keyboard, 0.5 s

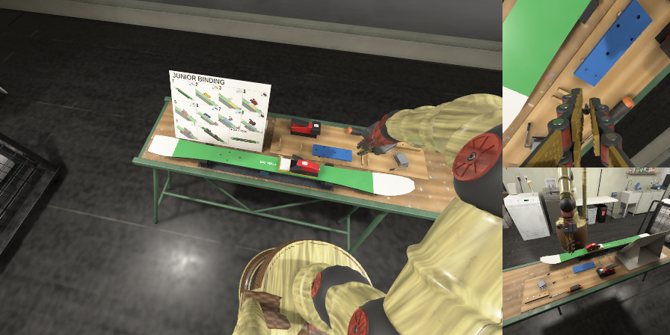R 424 706 449, 16 92 35, -50 -23 84, 7. Base. Camera 873, 0 89 46, 100 0 0

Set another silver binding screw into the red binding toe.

> a110 f3 s45 k4 q8 j2 x7
